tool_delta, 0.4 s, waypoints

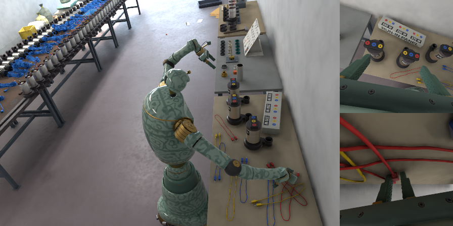R 522 1413 1038, 55 71 44, -63 0 77, 19. L 165 951 1755, 64 76 -8, -11 -1 -99, 110. Base. Camera 1428, -10 61 79, 99 17 0

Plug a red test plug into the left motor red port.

R500500501500500500481 L500500500
